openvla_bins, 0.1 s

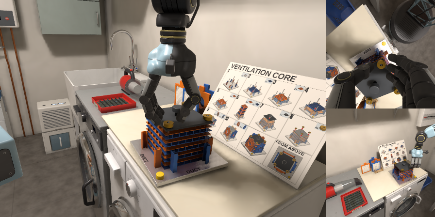R 17 13 553, -3 93 36, -99 -7 11, 34, tips 0 -30 176, 30 28 178, 0 28 178, -30 27 178. Base. Camera 402, 3 -93 -36

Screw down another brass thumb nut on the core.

128 128 128 129 92 115 57 128 128 128 128 128 128 128 128 128 128 128 128 128 128 128
